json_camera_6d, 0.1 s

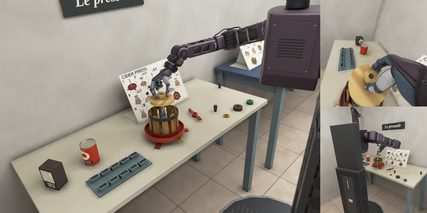R 3 -51 1089, 8 100 4, -100 8 2, 31, tips 12 15 105, 20 58 105, 5 59 106, -9 36 47, -18 35 43. Base. Camera 670, -8 -88 -47
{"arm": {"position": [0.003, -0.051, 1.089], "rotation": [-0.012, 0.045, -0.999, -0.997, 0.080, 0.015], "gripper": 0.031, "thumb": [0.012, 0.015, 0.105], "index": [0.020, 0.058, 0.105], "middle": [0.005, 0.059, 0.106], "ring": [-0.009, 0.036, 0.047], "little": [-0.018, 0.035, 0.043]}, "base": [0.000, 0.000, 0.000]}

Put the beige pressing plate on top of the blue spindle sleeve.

{"arm": {"position": [0.005, -0.020, 1.105], "rotation": [-0.012, 0.045, -0.999, -0.997, 0.079, 0.016], "gripper": 0.016, "thumb": [0.014, 0.034, 0.101], "index": [0.019, 0.049, 0.103], "middle": [0.005, 0.049, 0.102], "ring": [-0.009, 0.035, 0.047], "little": [-0.018, 0.035, 0.043]}, "base": [0.000, 0.000, 0.000]}
